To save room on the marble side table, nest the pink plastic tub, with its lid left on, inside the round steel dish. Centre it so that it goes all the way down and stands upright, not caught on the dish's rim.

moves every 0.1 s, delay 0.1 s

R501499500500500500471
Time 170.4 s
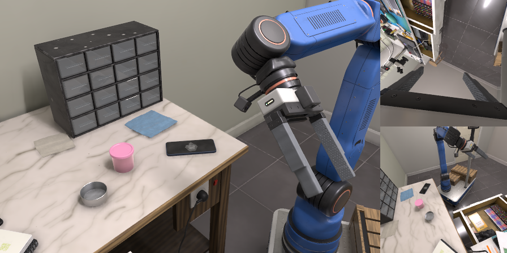C534 R553597357537559428569534564128

R497500504501499501500
R490502511503498503500
R480504520505497506500
R471507529506496509500
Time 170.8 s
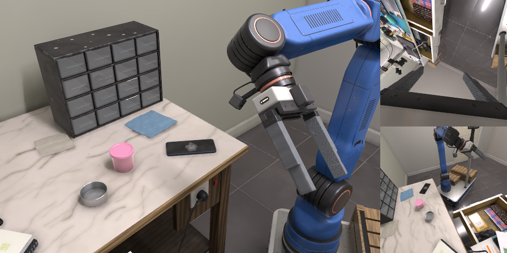C534 R550598360537561430567534566123

R465509534508495511500
R462509537509495511500
R461510539509494511500
R461510540509494512500
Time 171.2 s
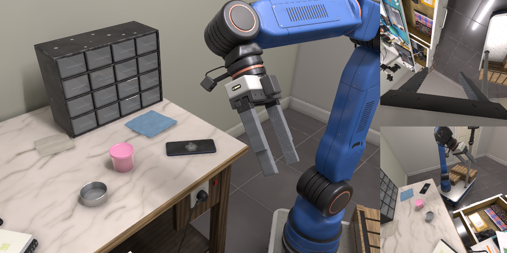C534 R532603377531575441555536575099

R461510539510494512500
R461509539510495512500
R460510540510495512500
R461510540509494512500
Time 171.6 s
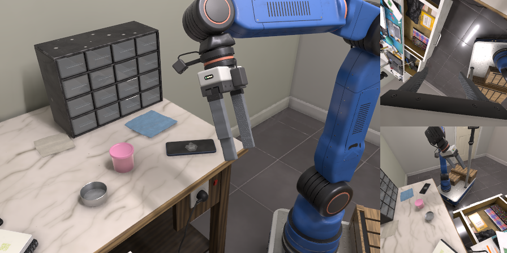C534 R515607395521586454542534584099

R461510540509494512500
R461510540510494512500
R460511539510495512500
R460511539510495512500
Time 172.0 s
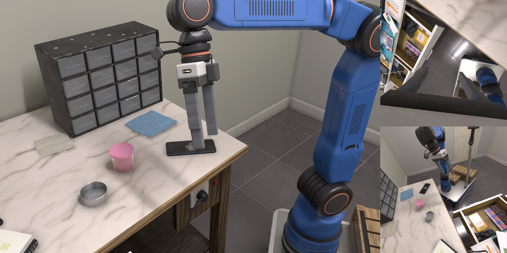C534 R498612412510594467529529591099

R460511540510494512500
R460512539509494512500
R460513538509494513500
R461514538510495513500
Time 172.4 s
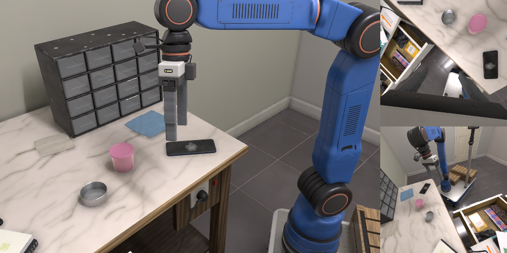C534 R483617427498597478518522596099

R460516538510495512500
R460517536509494512500
R460520535509494512500
R462523533510495513500
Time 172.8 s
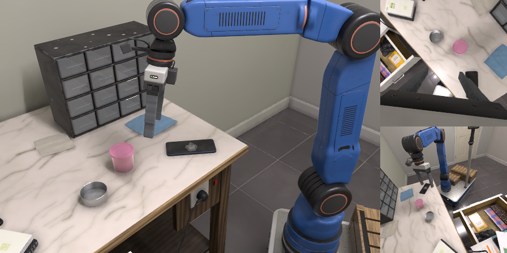C534 R463626445481598491505511599099

R465526528509495512500
R471527520507495510500
R479524512505497507500
R488517505
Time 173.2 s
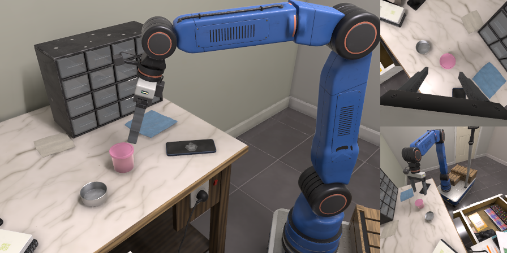C534 R451637454469595498498502600099

R495509501
R498503500
hold
hold
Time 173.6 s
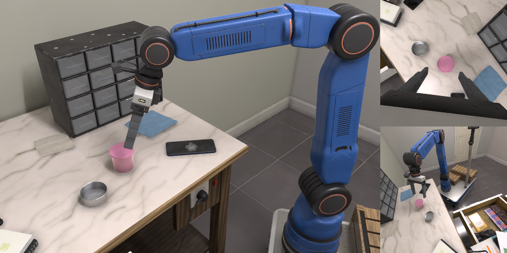C534 R449641454467595499498500600099

hold
hold
hold
R501497499
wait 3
R497506501
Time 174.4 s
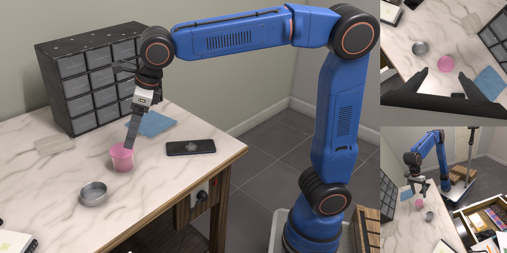C534 R449640454467594499498500600099

R492514502
R487524503
R485529503
R486528502
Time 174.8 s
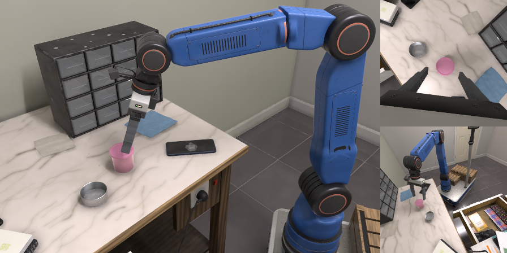C534 R446647455467595499498500600099

R489523501
R492518500
R495512500
R497505500
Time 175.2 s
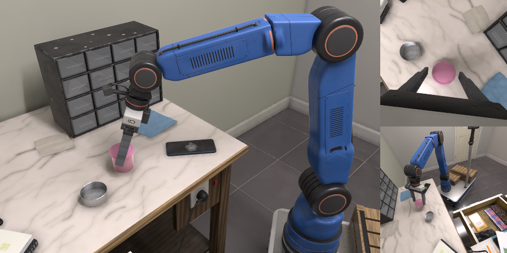C534 R440659456467595499498500600099

hold
hold
R501498500501500500471
hold
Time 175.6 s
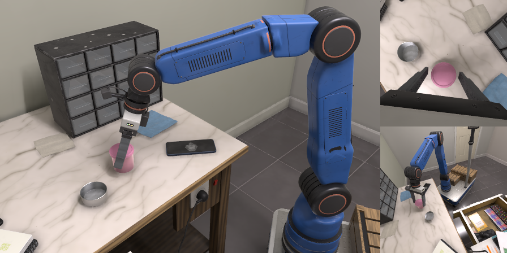C534 R439660456467594499498500600099

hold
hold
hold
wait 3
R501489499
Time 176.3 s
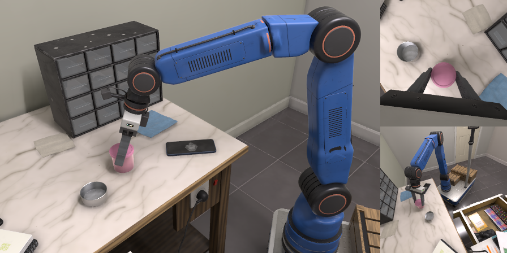C534 R439660456467595500498499600074

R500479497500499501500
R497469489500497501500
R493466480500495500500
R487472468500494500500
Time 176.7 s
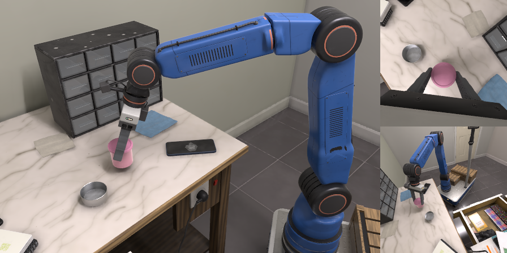C534 R438651453467594499495499600074

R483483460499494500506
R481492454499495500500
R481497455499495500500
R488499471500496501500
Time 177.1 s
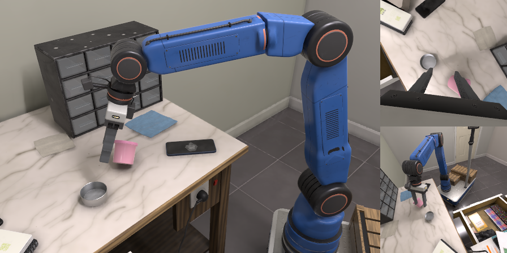C534 R431645436468595496487499599070

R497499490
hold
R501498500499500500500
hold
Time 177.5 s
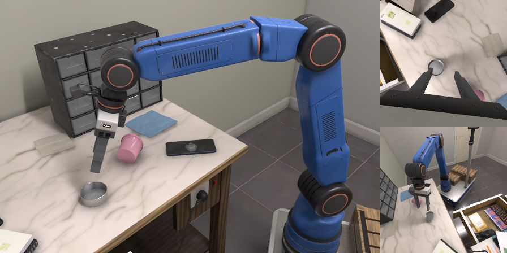C534 R429645431467594496484499599070

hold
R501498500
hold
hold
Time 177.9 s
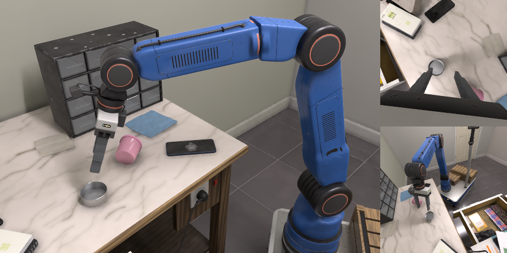C534 R429645430467594495485500599070

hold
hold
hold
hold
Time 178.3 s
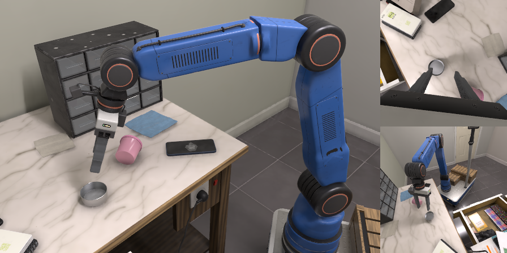C534 R429645430467594495485500599070

hold
R503495506500494501532
R506492513499487501500
R508491519499483501500
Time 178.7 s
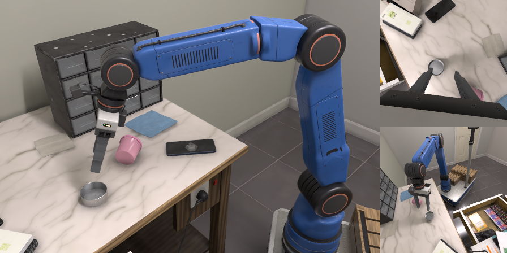C534 R429644432467594493479500598070

R508492520499482501500
R508493520499482501500
R508494520499482501500
R508495520499482501500
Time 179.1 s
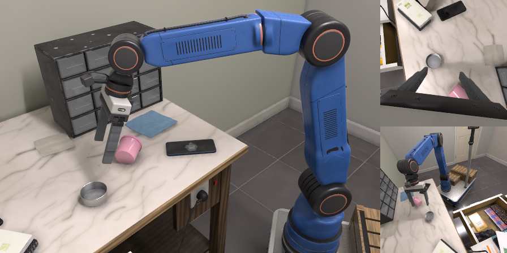C534 R432642441469594482453501588102

R509495520499482501500
R509496520499482501500
R509498520499482501500
R509499520499482502500
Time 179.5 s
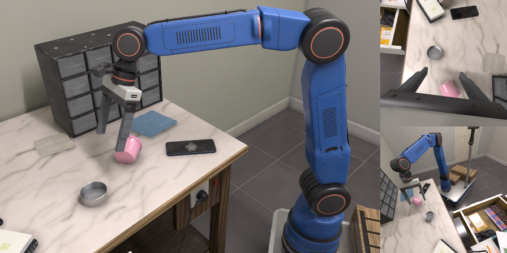C534 R436641450474593473431502572102

R509500520499482502500
R510501521499482501500
R509503521500482501500
R509503520500482501500
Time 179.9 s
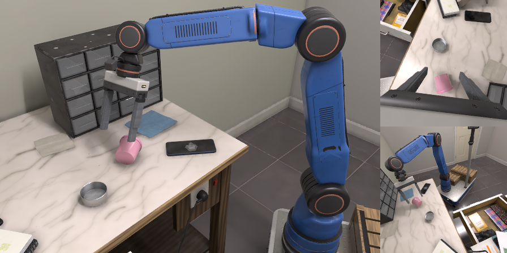C534 R440642459480591465414501551102

R509505519499482501500
R509507519499482501500
R508509518499483501500
R506508513500489500500
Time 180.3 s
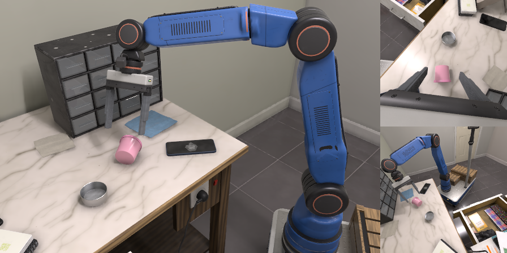C534 R443645468489591459403500526102

R504507509500495500500
R503504504
R502501502
hold
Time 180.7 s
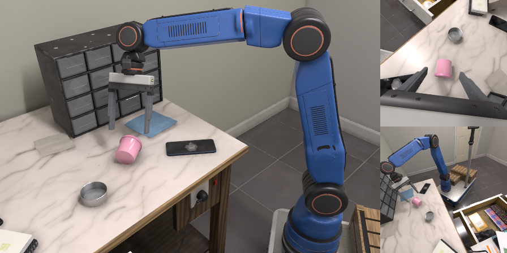C534 R445648471492590458402500518102

R501499500
hold
hold
R500505500
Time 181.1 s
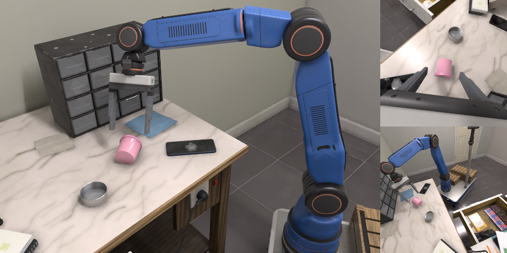C534 R445648471492590458402500519102

R500513500
R499522500
R499525500501500500500
R500525500
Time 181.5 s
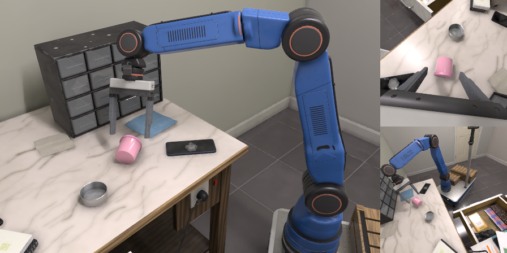C534 R444656472492590458402500519102

R500520500
R500515500
R501510500
R501504500
